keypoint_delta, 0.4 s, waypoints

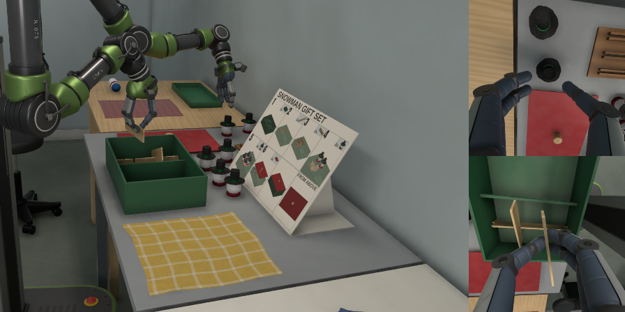R -241 481 1388, -8 100 -5, -84 -9 -53, 0, tips 0 -8 144, 12 7 146, -12 8 146. L 15 503 1812, 13 99 5, 37 0 -93, 45, tips 0 32 146, 12 -30 147, -12 -30 147. Base. Camera 636, 3 37 93, 100 -8 0

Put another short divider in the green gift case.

R498500504504500501497499497t500517491i500484492m500487494 L498501504502500495498500503t500500500i500500500m500500500 B501497490
